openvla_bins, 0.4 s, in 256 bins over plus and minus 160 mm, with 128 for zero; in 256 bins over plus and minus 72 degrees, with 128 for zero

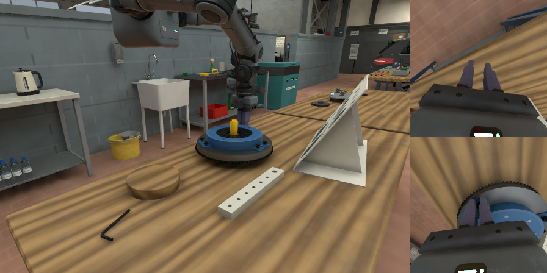R 155 -45 970, 2 94 34, 66 24 -71, 11. L 158 -164 1180, 2 94 33, 99 -7 14, 25. Base. Camera 1218, -2 -94 -33

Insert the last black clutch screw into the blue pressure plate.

128 128 128 128 128 128 69 128 128 128 128 128 128 67 128 128 128
